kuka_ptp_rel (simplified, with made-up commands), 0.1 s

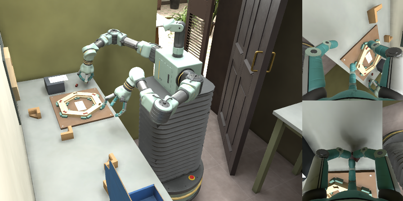R joints 104 63 -105 105 -128 102 55, 497 -403 25, 15 -14 -98, -69 69 -20, 9, tips 0 -13 131, 10 4 132, -12 5 132. L joints 95 36 -79 132 -150 111 58, 487 96 120, 57 -15 -81, 82 5 57, 83, tips 0 49 146, 43 -25 146, -43 -25 147. Torso joints 262. Base. Camera 900 1310 1013, -40 -74 -55, -89 45 5

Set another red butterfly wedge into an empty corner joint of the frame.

R: PTP_REL {A1 0.19, A2 0.00, A3 0.03, A4 -0.06, A5 0.04, A6 0.22, A7 -0.20}
R: GRIP(0.0)
L: GRIP(82.3)
